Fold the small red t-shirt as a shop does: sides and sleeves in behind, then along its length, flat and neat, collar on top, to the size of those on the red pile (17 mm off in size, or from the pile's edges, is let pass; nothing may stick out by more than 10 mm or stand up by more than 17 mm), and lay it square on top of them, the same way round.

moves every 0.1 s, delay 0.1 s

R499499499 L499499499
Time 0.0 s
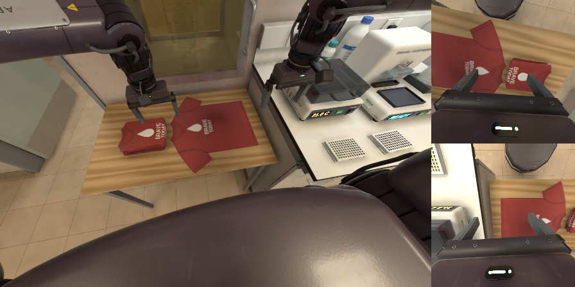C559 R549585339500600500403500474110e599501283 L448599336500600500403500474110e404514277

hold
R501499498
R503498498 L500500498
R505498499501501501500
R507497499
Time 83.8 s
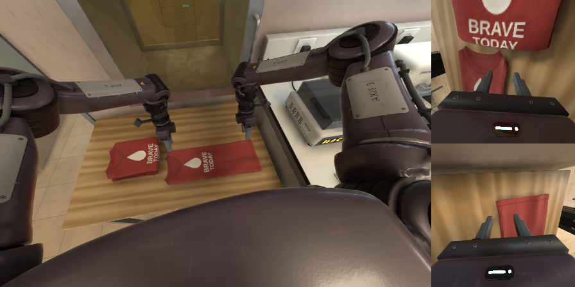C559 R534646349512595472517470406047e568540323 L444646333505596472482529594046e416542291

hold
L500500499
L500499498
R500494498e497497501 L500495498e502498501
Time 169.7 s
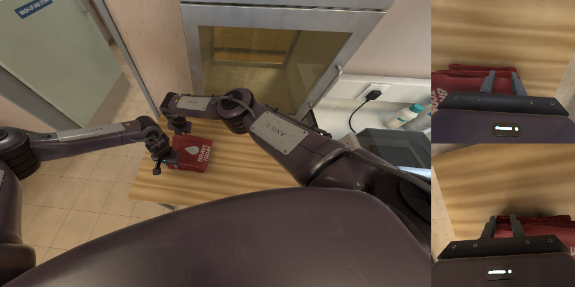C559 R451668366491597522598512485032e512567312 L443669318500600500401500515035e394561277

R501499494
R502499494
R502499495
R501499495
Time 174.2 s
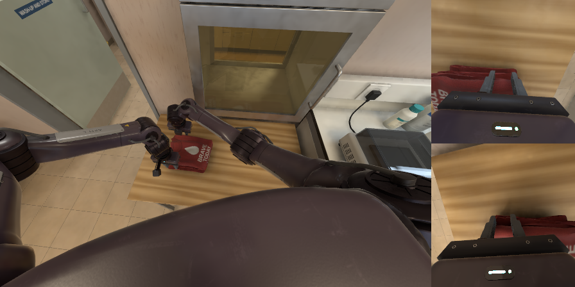C559 R452667367494597523599509486032e523595303 L443669316500600500401500515035e394561277

R503499510501500497500 L500500495
R503500508501500498500 L500500496
R503503506501501499500 L501500496
R503505503501500499500 L501500497
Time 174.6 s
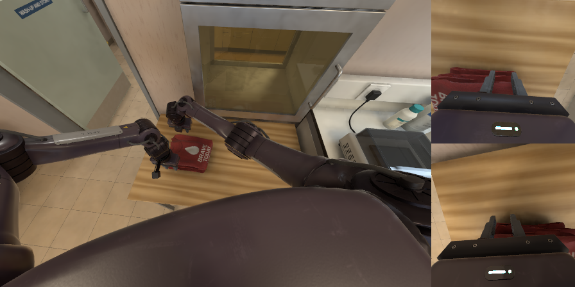C559 R452668372498597524599506486032e519589305 L443669315500600500401500515035e393561276

R503506500 L501501498
R502505499
hold
hold
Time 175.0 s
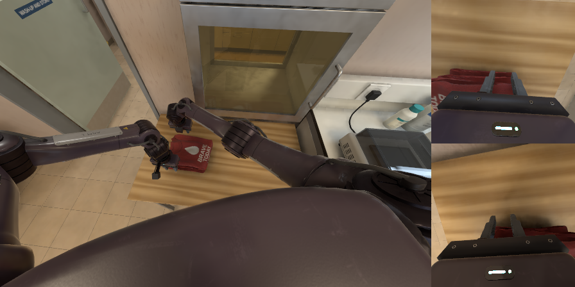C559 R452671373499597525599505486032e516588304 L443670314500600500401500515035e392562276

hold
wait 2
R502498497 L502499500
hold
hold
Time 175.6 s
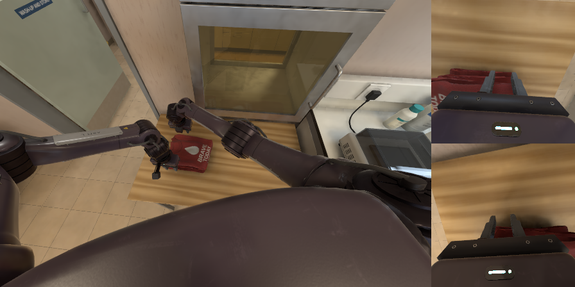C559 R452670373499597525599505486032e516588304 L443670314500600500401500515035e393562276

hold
R504500497
R505501496
R507502495500501501500
R507502495
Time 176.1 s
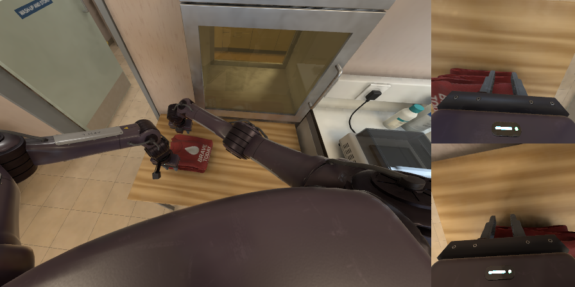C559 R453671372499597525599505486032e519590304 L443670314500600500401500515035e393562276

R506502496
R505501496
hold
R502499497
